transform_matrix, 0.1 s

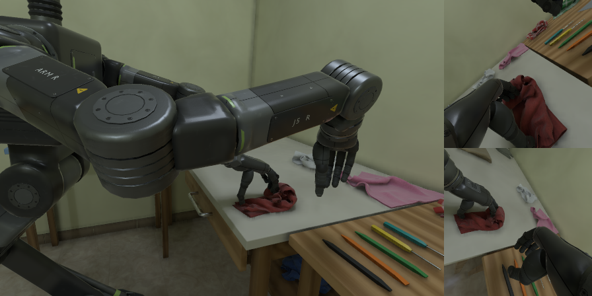R 607 -240 937, 0 0 -100, 53 85 0, 37, tips 15 21 124, 21 73 125, 4 73 125, -12 73 122, -28 75 109. L 541 -60 827, 24 5 -97, -95 -21 -24, 87, tips 16 12 121, 21 -90 126, 4 -91 125, -12 -91 122, -27 -91 108. Base. Camera 335 -689 1139, 14 96 -26, 99 -13 4
right matrix: -0.848 0.530 -0.002 0.607 0.530 0.848 0.003 -0.240 0.003 0.001 -1.000 0.937; gripper: 0.037; thumb: 0.015 0.021 0.124; index: 0.021 0.073 0.125; middle: 0.004 0.073 0.125; ring: -0.012 0.073 0.122; little: -0.028 0.075 0.109
left matrix: 0.214 -0.948 0.238 0.541 -0.977 -0.208 0.048 -0.060 0.004 -0.242 -0.970 0.827; gripper: 0.087; thumb: 0.016 0.012 0.121; index: 0.021 -0.090 0.126; middle: 0.004 -0.091 0.125; ring: -0.012 -0.091 0.122; little: -0.027 -0.091 0.108
base: 0.000 0.000 0.000

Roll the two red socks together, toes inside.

right matrix: -0.848 0.529 -0.002 0.608 0.529 0.848 0.002 -0.240 0.003 0.001 -1.000 0.937; middle: 0.004 0.072 0.125; ring: -0.012 0.072 0.121; little: -0.027 0.076 0.109
left matrix: 0.214 -0.952 0.217 0.543 -0.977 -0.210 0.044 -0.058 0.004 -0.221 -0.975 0.823; thumb: 0.016 0.009 0.121; index: 0.021 -0.091 0.126; ring: -0.012 -0.092 0.122; little: -0.027 -0.093 0.108
